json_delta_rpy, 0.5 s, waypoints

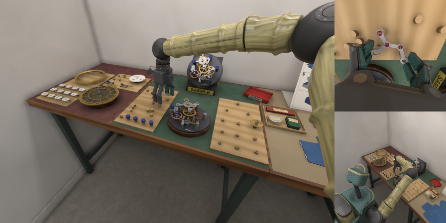R 773 144 45, -1 -1 -100, 89 -46 0, 85. Base. Camera 136 15 451, 78 14 -61, 17 -99 0

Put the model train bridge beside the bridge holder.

{"arm": {"position": {"x": -0.5, "y": -0.3, "z": -13.9}, "rotation": {"roll": 0.0, "pitch": -0.4, "yaw": 0.5}, "grip": 0.68}, "base": {"forward": 0.1, "left": 0.0, "turn_left": 0.0}}
